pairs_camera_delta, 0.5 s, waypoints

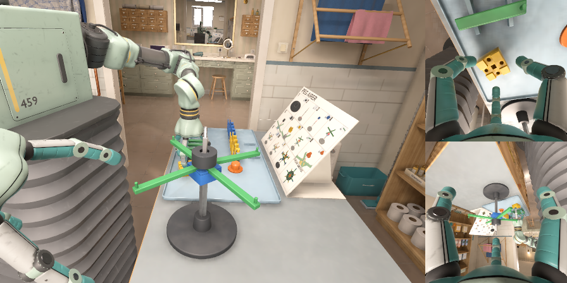R -167 87 274, 26 54 80, -51 -63 59, 142, tips 0 -82 147, 71 41 146, -71 41 146. L -82 55 829, -4 90 43, 95 -10 30, 78, tips 0 47 146, 40 -24 146, -40 -23 146. Base. Camera 471, 5 -90 -43

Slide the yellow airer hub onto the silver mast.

R: position x=+0 y=+0 z=+0 thumb thumb_x=+0 thumb_y=-1 thumb_z=+0 index index_x=+0 index_y=-1 index_z=+0 middle middle_x=+0 middle_y=+0 middle_z=+0 | L: position x=-2 y=+31 z=+14 rotation rx=+0.0 ry=-0.1 rz=+0.0 thumb thumb_x=+0 thumb_y=+0 thumb_z=+0 index index_x=+0 index_y=+0 index_z=+0 middle middle_x=+0 middle_y=+0 middle_z=+0 | base forward=+0 left=+0 turn_left=+0.0
